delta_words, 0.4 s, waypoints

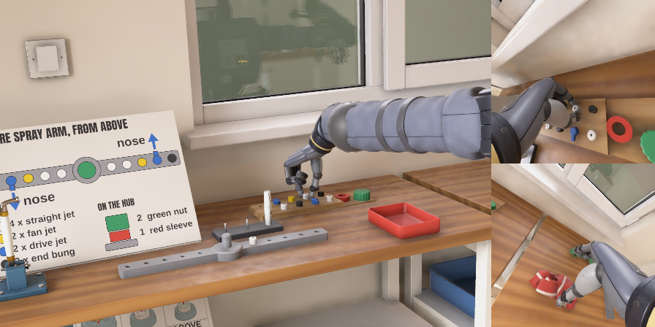R 660 263 1505, 0 100 0, -18 0 98, 96, tips 15 -12 123, 21 106 124, 4 106 125, -13 107 122, -28 104 102. L 120 485 1609, 0 100 0, 77 0 -64, 6, tips 15 -32 124, 15 -61 126, 6 -44 74, -10 -40 66, -22 -39 60. Base. Camera 1314, -1 24 97, 100 6 0

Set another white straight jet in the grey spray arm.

R right 0 L right 0 close 6t501491497i501510496m500500498r500500497l501500498 B500500500
